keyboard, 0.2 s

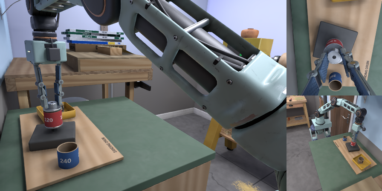R -286 194 563, 0 100 -1, 64 0 77, 31. Base. Camera 347, 1 28 96, 100 -5 0

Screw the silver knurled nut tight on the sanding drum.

> x3
